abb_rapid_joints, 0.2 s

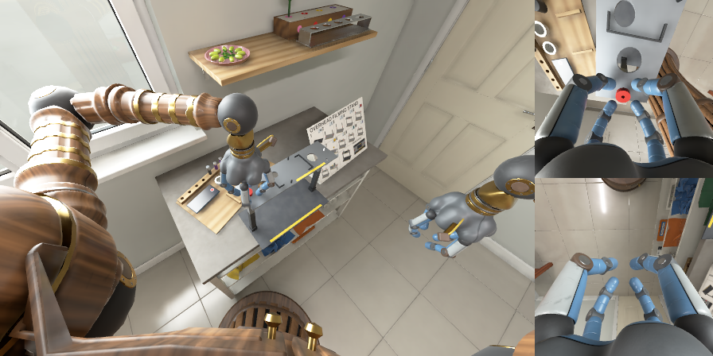R joints 91 83 -91 139 85 -95 47, 426 -410 249, 0 0 -100, 100 2 0, 38, tips 0 -29 179, 28 0 179, 0 29 178, -28 0 179. L joints 50 89 -85 141 93 -94 -166, 434 146 298, 0 0 -100, 22 -98 0, 46, tips 0 32 179, 33 0 179, 0 -33 179, -33 0 179. Torso joints 438. Base. Camera 109 14 815, 60 13 -79, 21 -98 0
T_ROB_R: MoveAbsJ [91.0,83.3,-90.6,138.9,84.9,-94.5,46.7], vmax, fine, tool0;
T_ROB_R: g_MoveTo 38.0;
T_ROB_R: Set_thumb [0.0,-28.7,179.0];
T_ROB_R: Set_index [28.2,0.2,178.5];
T_ROB_R: Set_middle [0.0,28.8,178.4];
T_ROB_R: Set_ring [-28.1,0.1,178.9];
T_ROB_L: MoveAbsJ [50.3,89.2,-85.2,141.4,93.3,-93.8,-166.1], vmax, fine, tool0;
T_ROB_L: g_MoveTo 45.8;
T_ROB_L: Set_thumb [0.0,32.3,178.8];
T_ROB_L: Set_index [32.9,0.1,178.9];
T_ROB_L: Set_middle [0.1,-33.1,179.1];
T_ROB_L: Set_ring [-32.6,0.1,178.6];
Set_torso [438.2];
Set_base [0.0,0.0,0.0];

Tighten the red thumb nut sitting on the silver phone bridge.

T_ROB_R: g_MoveTo 38.1;
T_ROB_R: Set_thumb [0.0,-29.0,179.1];
T_ROB_R: Set_index [28.8,0.2,178.1];
T_ROB_R: Set_middle [0.0,28.3,177.8];
T_ROB_R: Set_ring [-27.6,0.1,178.4];
T_ROB_L: MoveAbsJ [50.3,89.5,-84.7,141.3,93.9,-93.8,-152.1], vmax, fine, tool0;
T_ROB_L: g_MoveTo 45.6;
T_ROB_L: Set_thumb [0.0,32.2,178.8];
T_ROB_L: Set_index [32.5,0.4,178.2];
T_ROB_L: Set_middle [0.2,-32.9,179.1];
T_ROB_L: Set_ring [-33.1,-0.1,177.9];
Set_base [0.0,0.1,0.0];
